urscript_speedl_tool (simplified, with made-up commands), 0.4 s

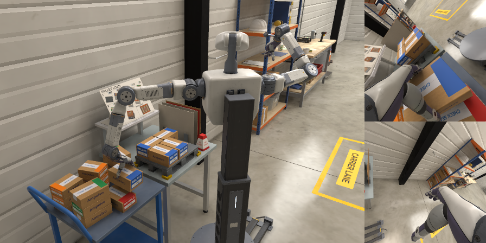R 607 456 2087, 0 100 0, -17 0 99, 96, tips 15 -12 123, 21 106 124, 4 106 125, -13 107 122, -28 104 102. L -352 1018 1518, -11 99 5, -56 -2 -83, 96, tips 18 16 121, 21 -111 120, 3 -110 124, -12 -110 121, -28 -105 102. Base. Camera 1202, 0 41 91, 100 1 0

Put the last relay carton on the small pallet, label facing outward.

right: speedl(in_tool([0.000, 0.000, 0.000, 0.00, 0.00, 0.00]), a=5)
right: rq_move(0)
right: set_thumb([0.000, 0.000, 0.000])
right: set_index([0.000, 0.000, 0.000])
right: set_middle([0.000, 0.000, 0.000])
right: set_ring([0.000, 0.000, 0.000])
right: set_little([0.000, 0.000, 0.000])
left: speedl(in_tool([-0.007, -0.246, -0.097, 0.00, 0.00, 0.00]), a=5)
left: rq_move(0)
left: set_thumb([-0.007, 0.004, 0.000])
left: set_index([0.000, 0.000, 0.000])
left: set_middle([0.002, 0.001, 0.001])
left: set_ring([0.000, 0.000, 0.000])
left: set_little([0.000, 0.000, 0.000])
set_base([0.000, 0.000, 0.000])
